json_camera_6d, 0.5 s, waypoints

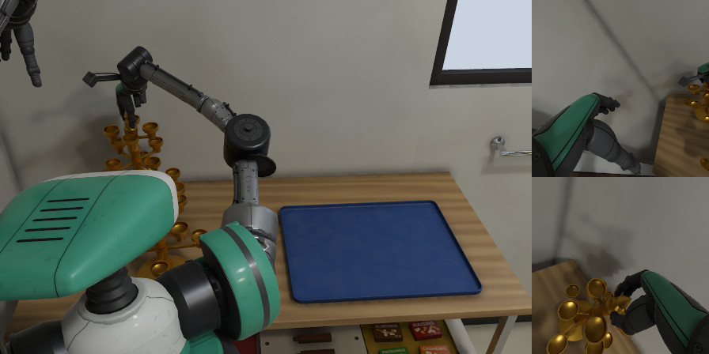R -354 -148 1343, 0 81 58, -44 -52 73, 27, tips 16 29 124, 23 72 125, 6 69 125, -9 41 58, -22 40 52. L -442 -196 919, -10 76 64, 75 48 -46, 96, tips 15 12 123, 21 -106 124, 4 -106 125, -13 -107 122, -28 -104 102. Base. Camera 967, 1 -81 -58
{"right": {"position": [-0.354, -0.148, 1.343], "rotation": [-0.897, 0.258, -0.359, -0.442, -0.519, 0.732], "gripper": 0.027, "thumb": [0.016, 0.029, 0.124], "index": [0.023, 0.072, 0.125], "middle": [0.006, 0.069, 0.125], "ring": [-0.009, 0.041, 0.058], "little": [-0.022, 0.040, 0.052]}, "left": {"position": [-0.442, -0.196, 0.919], "rotation": [0.654, -0.435, 0.619, 0.750, 0.479, -0.456], "gripper": 0.096, "thumb": [0.015, 0.012, 0.123], "index": [0.021, -0.106, 0.124], "middle": [0.004, -0.106, 0.125], "ring": [-0.013, -0.107, 0.122], "little": [-0.028, -0.104, 0.102]}, "base": [0.000, 0.000, 0.000]}

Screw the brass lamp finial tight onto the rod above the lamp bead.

{"right": {"position": [-0.354, -0.149, 1.343], "rotation": [-0.616, 0.456, -0.643, -0.788, -0.364, 0.496], "gripper": 0.005, "thumb": [0.016, 0.044, 0.120], "index": [0.023, 0.065, 0.124], "middle": [0.006, 0.062, 0.123], "ring": [-0.010, 0.041, 0.063], "little": [-0.021, 0.040, 0.056]}, "left": {"position": [-0.444, -0.196, 0.919], "rotation": [0.654, -0.435, 0.619, 0.750, 0.478, -0.456], "gripper": 0.096, "thumb": [0.015, 0.012, 0.123], "index": [0.021, -0.106, 0.124], "middle": [0.004, -0.106, 0.125], "ring": [-0.013, -0.107, 0.122], "little": [-0.028, -0.104, 0.102]}, "base": [0.000, 0.000, 0.000]}
